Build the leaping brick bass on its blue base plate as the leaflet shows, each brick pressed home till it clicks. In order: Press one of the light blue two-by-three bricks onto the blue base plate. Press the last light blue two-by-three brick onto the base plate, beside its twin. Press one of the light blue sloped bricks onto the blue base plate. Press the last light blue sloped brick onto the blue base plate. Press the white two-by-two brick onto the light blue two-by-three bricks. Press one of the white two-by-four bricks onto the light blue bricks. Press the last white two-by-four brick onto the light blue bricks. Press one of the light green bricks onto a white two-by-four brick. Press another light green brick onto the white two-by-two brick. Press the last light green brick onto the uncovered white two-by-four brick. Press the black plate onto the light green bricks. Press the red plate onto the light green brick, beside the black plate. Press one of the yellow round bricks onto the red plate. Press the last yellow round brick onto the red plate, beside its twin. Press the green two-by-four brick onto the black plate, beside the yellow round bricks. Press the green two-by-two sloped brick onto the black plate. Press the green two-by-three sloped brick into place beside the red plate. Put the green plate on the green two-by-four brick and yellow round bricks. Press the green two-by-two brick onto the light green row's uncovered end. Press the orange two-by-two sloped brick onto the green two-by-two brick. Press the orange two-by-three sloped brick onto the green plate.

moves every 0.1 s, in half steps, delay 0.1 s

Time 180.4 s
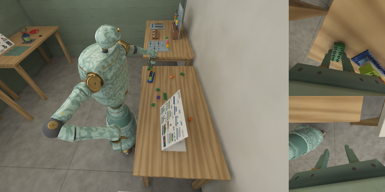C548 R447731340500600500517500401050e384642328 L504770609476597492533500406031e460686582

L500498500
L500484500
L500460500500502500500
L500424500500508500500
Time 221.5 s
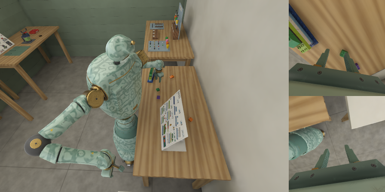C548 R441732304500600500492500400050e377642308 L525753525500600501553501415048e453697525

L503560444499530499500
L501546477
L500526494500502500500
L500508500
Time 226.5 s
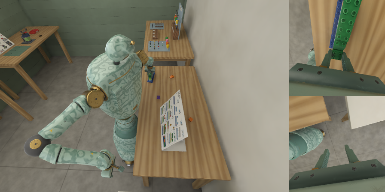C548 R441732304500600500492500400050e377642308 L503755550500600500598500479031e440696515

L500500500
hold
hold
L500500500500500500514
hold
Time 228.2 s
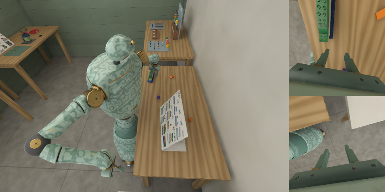C548 R441732304500600500492500400050e377642308 L517741537500600501593500464049e444690525

L600506417500534497500e597524534
L600510417500536497500e606524526
L603512417500536497500e614526517
L604512418500538497500e619526504
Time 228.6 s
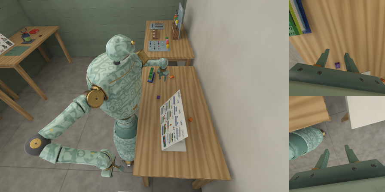C548 R441731304500600500492500400050e377642308 L538742519502600501581499442049e464695533

L604512421502540496500e619524493
L605512423502540496500e619520483
L606514424502542496500e619516472
L609512424502544496500e616514459
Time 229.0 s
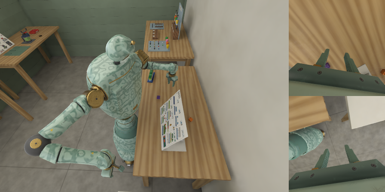C548 R441732304500600500492500400050e377642308 L559745503504600502562499421049e489699532

L608512426503546497500e611514447
L608512426501546499500e606512435
L608512423501548499500e601508424
L607512418501552499500e596504412
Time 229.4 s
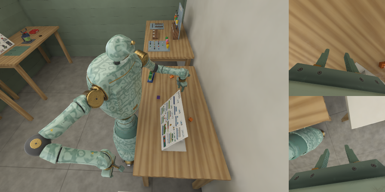C548 R441732304500600500492500400050e377642308 L582748487505600503533501406049e513701522

L600514414500556500500e589498405
L593514406500558503500e585490397
L581514401500558503500e575482395
L561514397500556503500
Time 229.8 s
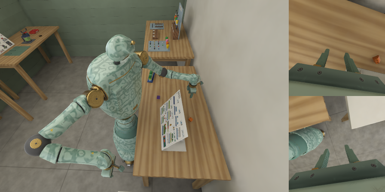C548 R441732304500600500492500400050e377642308 L602750469504600503494503400049e532700502

L538510410499548501500
L519508435497534500500
L506506462497518500500
L501502483
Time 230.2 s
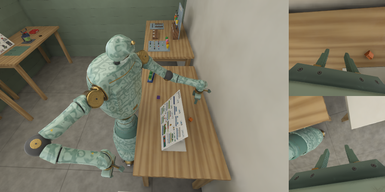C548 R441732304500600500492500400050e377642308 L609752454502600501465502406049e542696486

hold
hold
L499500499500502500500
hold
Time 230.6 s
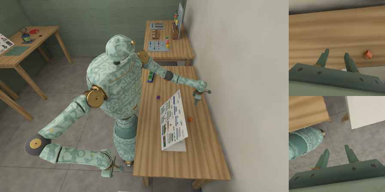C548 R441732304500600500492500400050e377642308 L609752452502600501464502407049e542696484

hold
Le504492510
Le513480523
L500498500e519468534
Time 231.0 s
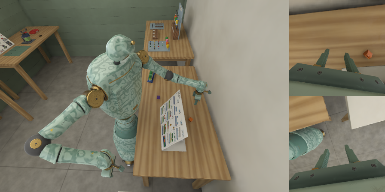C548 R441731304500600500492500400050e377642308 L609753452502600501463502407049e542696484

Le522464534
L497500500499500501500e522460531
L497500500e521460527
Le521458521
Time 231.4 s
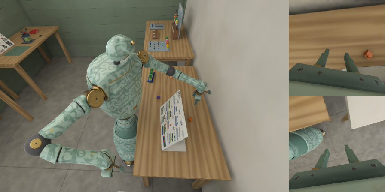C548 R441732304500600500492500400050e377642308 L609753452502600501463502407049e547689491

Le520458517
L499500501e520458514
L497500500e519460510
Le518460505
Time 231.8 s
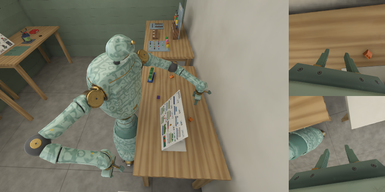C548 R441732304500600500492500400050e377642308 L609753452503600501464502407049e551680495

L499500499e517460501
Le517462498
L497500500e516462497
Le516462494
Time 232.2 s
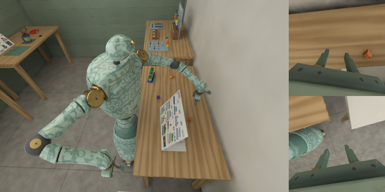C548 R441732304500600500492500400050e377642308 L609753452503600501463502407049e555672495

L497500500499500501500e515462492
Le515464487
Le514466485
L499500501e512466484
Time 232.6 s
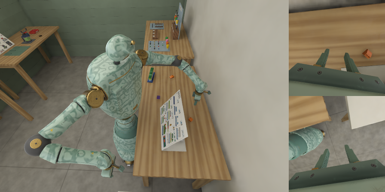C548 R441731304500600500492500400050e377642308 L609753452503600500464501407049e558664493

L496500501501500501500e511466479
L497500500e510466475
Le508468476
hold
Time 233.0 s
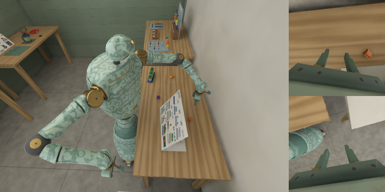C548 R441731304500600500492500400050e377641308 L609753452502600501464502407049e560657489

hold
hold
hold
hold
L492502485500502500500
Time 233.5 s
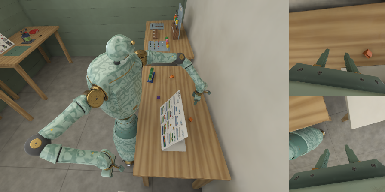C548 R441731304500600500492500400050e377642308 L609753452502600501463502407049e561655488

L484504466500504500500
L471510435500516500500e500518476
L461514411499526501500
L452518392499538501500
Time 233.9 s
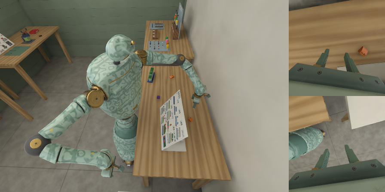C548 R441731304500600500492500400050e377642308 L605754445502600501459502409049e561656485

L451520388499544501500
L456526400500544503500
L466532420500536503500
L479534452499522501500
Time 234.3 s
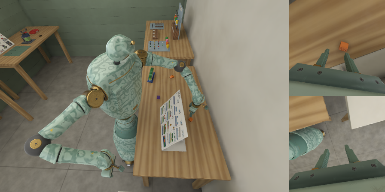C548 R441732304500600500492500400050e377642308 L595759421500600500432500427049e560662471

L491530481
L499518499
hold
hold
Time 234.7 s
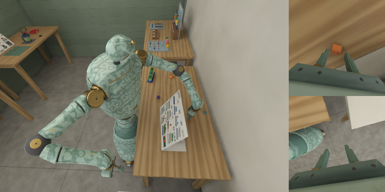C548 R441731304500600500492500400050e377642308 L593764417500600500427500431049e558668465

hold
L504506499501502499500
L507514499
L506522498
L504526499500502500500
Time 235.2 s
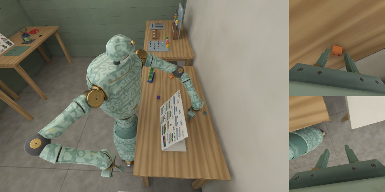C548 R441732304500600500492500400050e377642308 L594767417500600500427500432049e557669464

L500524500
L499516501500500500460
L499508501500500500460
L500502500499500499460
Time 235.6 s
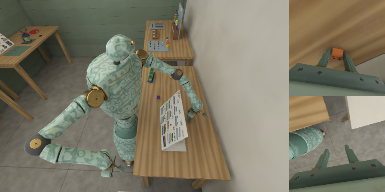C548 R441732304500600500492500400050e377642308 L594771417500600501426500432041e555673461

hold
L500498500
L500486500
L503466503e515468514
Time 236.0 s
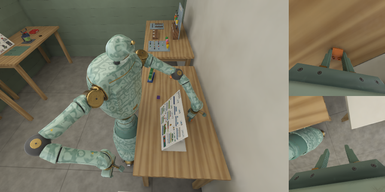C548 R441732304500600500492500400050e377642308 L594771417500600500426500432031e555673461

L510434515500498500500e525444531
L522410531501494501500
L536406556501492501500
L545412575501488501500
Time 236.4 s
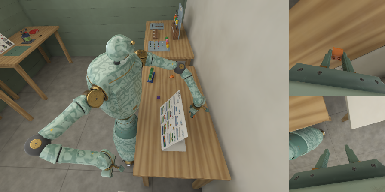C548 R441732304500600500492500400050e377642308 L597756421501600500428501430031e559663467

L549422591499484501500
L544428597499480501500
L535434605501476501500e495456579
L523438610501470501500e490456582
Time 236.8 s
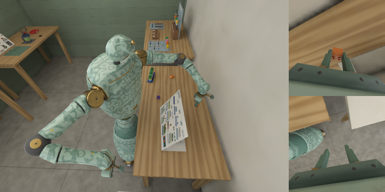C548 R441732304500600500492500400050e377642308 L607741440500600500437500422031e561653484

L502446613500464503500e480460592
L478454613500458503500
L453466601501456504500
L441476582501458504500
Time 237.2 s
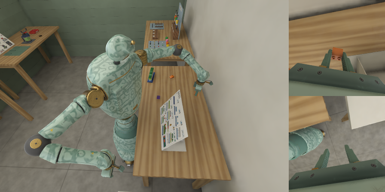C548 R441731304500600500492500400050e377642308 L606730463499600499460499408031e557645503

L447486555500468503500e460502573
L464492532500480503500
L482498516501490501500
hold
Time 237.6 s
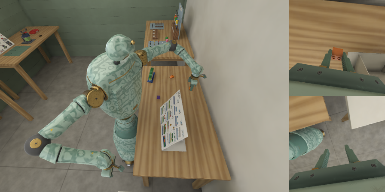C548 R441731304500600500492500400050e377642308 L597728474498600499480498402031e549644519

hold
hold
hold
Le495520507
Le492530509
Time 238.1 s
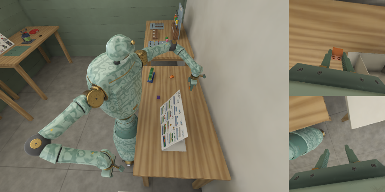C548 R441732304500600500492500400050e377642308 L597728474498600499481499402031e549644520

L500500503e491532511
Le493528507
Le493530507
L500498500e493530504
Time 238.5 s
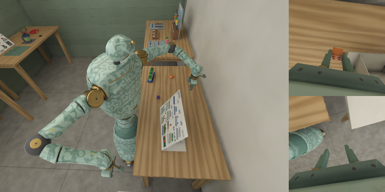C548 R441732304500600500492500400050e377642308 L597728474498600499480499402031e548650522

L500498500e493528504
Le494526502
Le493526504
L501498499e493532501
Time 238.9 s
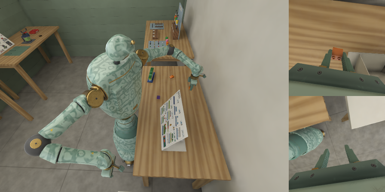C548 R441732304500600500492500400050e377642308 L596728474497600499481499402031e546656523

L503498500501500499500e492534500
L501498501e490536498
Le492534497
Le490540495
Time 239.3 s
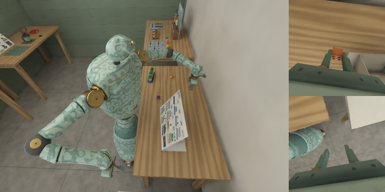C548 R441731304500600500492500400050e377642308 L597728474498600500481499402031e544662522

Le489546491
Le487550488
Le487552482
L501498501e486556478
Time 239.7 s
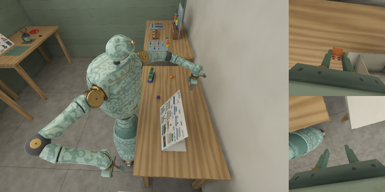C548 R441731304500600500492500400050e377641308 L597728474497600499481499402031e542671521

Le486558472
Le486560467
Le488548471
L500500500
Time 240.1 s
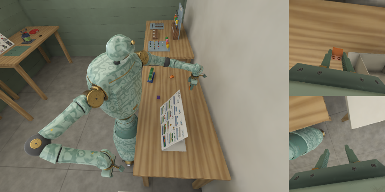C548 R441732304500600500492500400050e377642308 L597728474497600499481499402031e539683516

hold
hold
L487498509
L472496522
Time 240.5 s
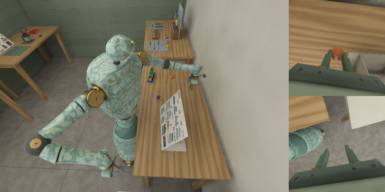C548 R441731304500600500492500400050e377642308 L597728474497600500481499402031e538686513

L451496544500496500500e460488560
L438496560500490500500e446480575
L432494568500486500500e437474577
L435492568501482501500e434476570
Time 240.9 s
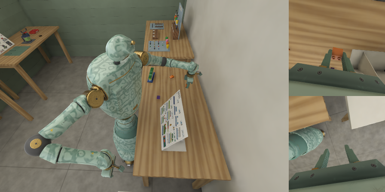C548 R441732304500600500492500400050e377642308 L588727482498600499484499401031e531684525

L433494573501478501500e427486560
L432496577500472503500e416498550
L423498585501464501500e398510542
L413500591503458500500e385516533
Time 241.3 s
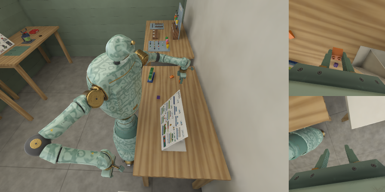C548 R441732304500600500492500400050e377642308 L574726497499600499500499400031e515681537

L404506591503454500500e374518524
L401508588503454500500e370516514
L400512583503452500500e368514499
L398516580501450501500e368514487
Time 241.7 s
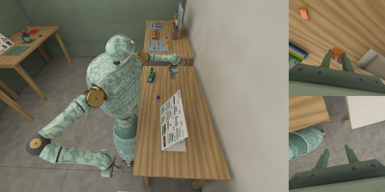C548 R441732304500600500492500400050e377642308 L556727515500600499530499405031e490685543

L395518577500446500500e370514471
L392522574500444500500e375514459
L391526573501442501500e384512448
L391530570501440501500e394512439
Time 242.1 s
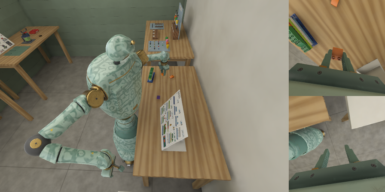C548 R441731304500600500492500400050e377642308 L534730531501600499563499422031e463688537

L390536566501436501500e405516429
L393542560501434501500e421518426
L409548549501440501500e445524429
L431548534500450500500e467524439
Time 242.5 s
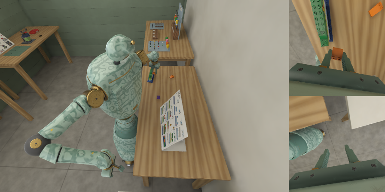C548 R441732304500600500492500400050e377642308 L512737544500600500590500457031e444691524

L461546519500468500500e487526455
L485538508
L497522500
hold
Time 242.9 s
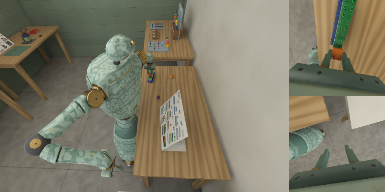C548 R441732304500600500492500400050e377642308 L503746549500600500598500480031e440696514

L500500500
hold
hold
L503506500
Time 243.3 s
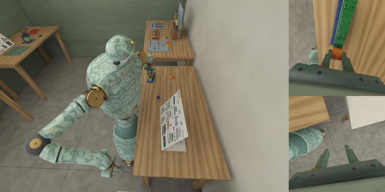C548 R441731304500600500492500400050e377642308 L503747549500600500598500479031e440697514

L503512500
L501512501
L500510503
L499508501
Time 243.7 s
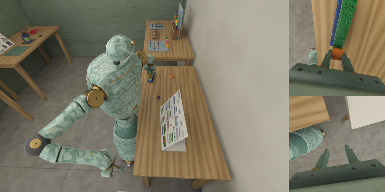C548 R441731304500600500492500400050e377642308 L503749549500600500598500479031e441698513

L499508501
L499510501
L500512500
L500514500
